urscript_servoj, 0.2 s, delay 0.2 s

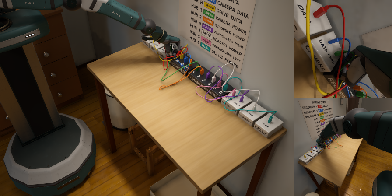R joints -65 88 38 9 -36, 396 717 32, 42 6 -91, -6 100 4, 0, tips 16 39 102, 20 50 103, 6 45 63. Torso joints 698. Base. Camera 1348 -63 897, -62 38 -68, 56 83 -5
servoj([-1.1425, 1.5352, 0.6550, 0.1541, -0.6241])
rq_move(255)
set_thumb([0.016, 0.039, 0.102])
set_index([0.020, 0.050, 0.103])
set_middle([0.006, 0.045, 0.063])
set_torso([0.698])
set_base([0.000, 0.000, 0.0000])

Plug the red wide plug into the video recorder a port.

servoj([-1.1417, 1.5595, 0.6186, 0.1684, -0.6255])
set_thumb([0.019, 0.047, 0.101])
set_index([0.020, 0.045, 0.102])
set_base([0.000, 0.000, -0.0004])
